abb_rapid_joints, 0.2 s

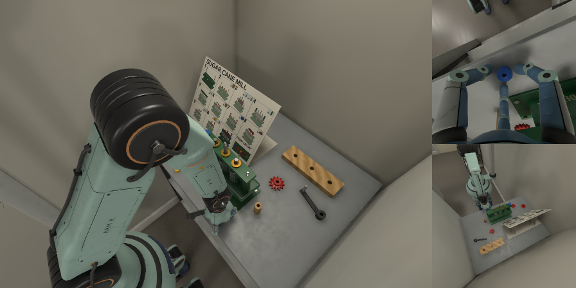R joints 6 28 139 4 7 -46, 307 -35 861, 0 0 -100, 81 59 0, 42, tips 0 -29 147, 25 14 146, -26 15 147. Torso joints 311. Base. Camera 193 -245 1659, 32 48 -82, 77 -63 -7
MoveAbsJ [6.1,28.5,139.1,4.0,7.3,-46.3], vmax, fine, tool0;
g_MoveTo 42.5;
Set_thumb [0.0,-29.4,146.9];
Set_index [25.2,14.1,146.3];
Set_middle [-25.5,14.6,146.9];
Set_torso [310.7];
Set_base [0.0,0.0,0.0];

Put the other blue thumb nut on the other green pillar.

MoveAbsJ [6.0,29.1,139.2,4.3,6.4,-46.5], vmax, fine, tool0;
g_MoveTo 42.4;
Set_index [25.3,14.3,146.2];
Set_middle [-25.7,14.7,147.0];
Set_base [-0.3,0.0,0.0];
